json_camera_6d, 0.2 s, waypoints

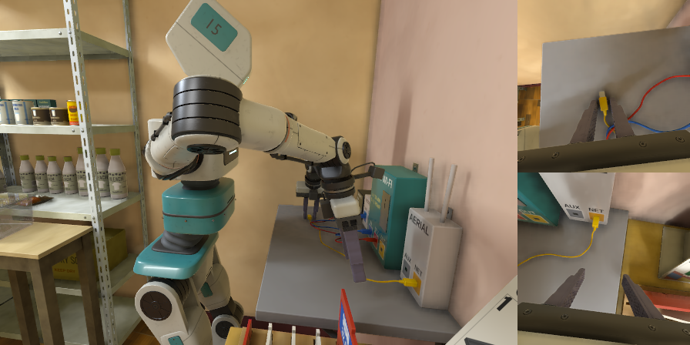R 215 205 575, 24 96 16, -14 20 -97, 80. L 219 185 1096, 3 83 55, 99 3 -10, 28. Base. Camera 416, 1 -98 -20
{"right": {"position": [0.215, 0.205, 0.575], "rotation": [0.959, -0.214, -0.186, -0.144, 0.198, -0.970], "gripper": 0.080}, "left": {"position": [0.219, 0.185, 1.096], "rotation": [0.096, -0.552, 0.828, 0.995, 0.029, -0.096], "gripper": 0.028}, "base": [0.000, 0.000, 0.000]}

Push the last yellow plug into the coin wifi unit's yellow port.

{"right": {"position": [0.215, 0.205, 0.575], "rotation": [0.959, -0.214, -0.186, -0.144, 0.199, -0.969], "gripper": 0.080}, "left": {"position": [0.218, 0.187, 1.096], "rotation": [0.096, -0.553, 0.828, 0.995, 0.029, -0.096], "gripper": 0.000}, "base": [0.000, 0.000, 0.000]}
